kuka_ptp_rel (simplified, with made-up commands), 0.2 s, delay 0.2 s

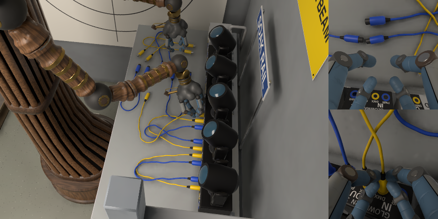R joints 10 26 -60 71 -9 -84 2, 708 -51 77, 39 -34 -86, 68 74 2, 14, tips 0 -19 177, 18 1 177, 8 15 174, -14 -9 174. L joints 83 33 -99 106 30 -94 -12, 567 326 149, 9 1 -100, -80 59 -7, 43, tips 0 32 179, 31 0 178, 0 -31 178, -31 0 179. Torso joints 656. Base. Camera 631 -955 1391, -5 57 -82, 99 12 2

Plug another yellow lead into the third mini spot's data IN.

R: PTP_REL {A1 0.46, A2 -0.60, A3 -0.20, A4 1.83, A5 -0.49, A6 -1.32, A7 -0.30}
R: GRIP(25.8)
R: SET_thumb({thumb_x 0.0, thumb_y -11.2, thumb_z 1.0})
R: SET_index({index_x 12.6, index_y 0.5, index_z 1.0})
R: SET_middle({middle_x -2.9, middle_y 10.0, middle_z 3.0})
R: SET_ring({ring_x -10.8, ring_y 3.0, ring_z 3.0})
L: PTP_REL {A1 -8.46, A2 -3.42, A3 7.86, A4 -3.50, A5 -4.64, A6 -1.38, A7 13.75}
L: GRIP(43.2)
SET_base({forward -0.4, left 0.0, turn_left 0.00})
